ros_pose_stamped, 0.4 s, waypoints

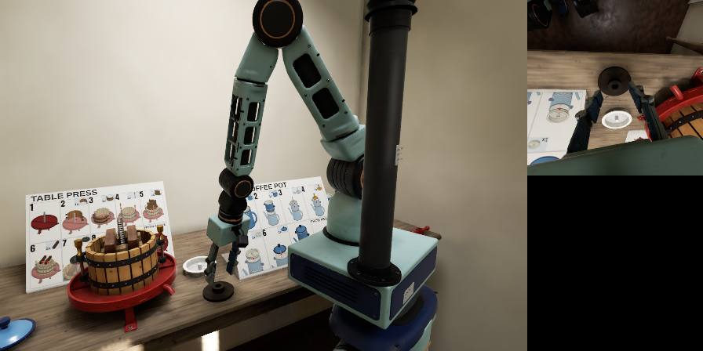R 323 191 74, 29 1 -96, -4 100 0, 58. Base. Camera -274 579 481, 72 -67 -19, -68 -73 -1
pose: {position: {x: 0.3235, y: 0.1912, z: 0.0740}, orientation: {x: -0.018, y: 0.989, z: 0.001, w: 0.148}}
gripper: {position: 0.0583}
base: {forward: 0.0000, left: 0.0000, turn_left: 0.000}

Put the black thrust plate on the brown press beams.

pose: {position: {x: 0.3362, y: 0.1913, z: 0.0329}, orientation: {x: 0.004, y: 0.989, z: -0.002, w: 0.148}}
